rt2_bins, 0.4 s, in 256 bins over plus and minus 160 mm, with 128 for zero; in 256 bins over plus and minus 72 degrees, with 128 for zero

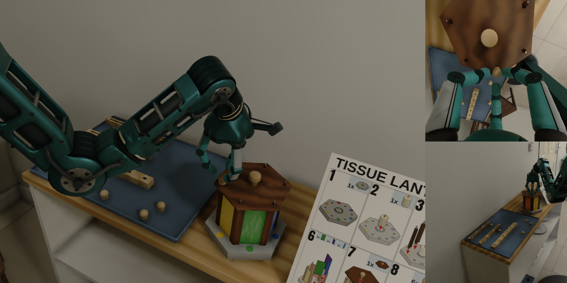R 250 -414 188, 0 0 -100, -80 60 0, 27, tips 0 -22 152, 19 11 152, -19 11 152. Base. Camera -337 -365 668, 82 -3 -57, 2 -100 8

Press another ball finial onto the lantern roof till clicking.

0 135 164 115 128 127 134 201 128 131 129 127 127 128 131 126 128 128 128 128
